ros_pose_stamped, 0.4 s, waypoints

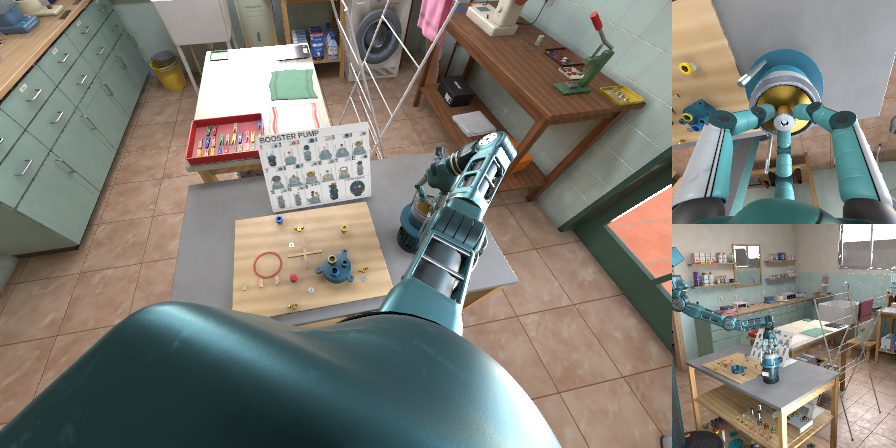R 650 70 245, 0 0 -100, 5 -100 0, 26, tips 0 -21 152, 18 11 152, -19 11 152. Base. Head 34 57. Camera 88 39 866, 45 31 -84, 56 -83 0
pose: {position: {x: 0.6498, y: 0.0696, z: 0.2452}, orientation: {x: -1.000, y: -0.024, z: 0.001, w: 0.002}}
gripper: {position: 0.0262}
thumb: {thumb_x: 0.0000, thumb_y: -0.0212, thumb_z: 0.1521}
index: {index_x: 0.0182, index_y: 0.0105, index_z: 0.1517}
middle: {middle_x: -0.0190, middle_y: 0.0110, middle_z: 0.1524}
base: {forward: 0.0000, left: 0.0000, turn_left: 0.000}
head: {pan: 0.600, tilt: 0.999}

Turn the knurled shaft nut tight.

pose: {position: {x: 0.6503, y: 0.0697, z: 0.2460}, orientation: {x: -0.992, y: -0.129, z: 0.001, w: 0.001}}
gripper: {position: 0.0281}
thumb: {thumb_x: 0.0000, thumb_y: -0.0222, thumb_z: 0.1521}
index: {index_x: 0.0186, index_y: 0.0110, index_z: 0.1516}
middle: {middle_x: -0.0196, middle_y: 0.0109, middle_z: 0.1523}
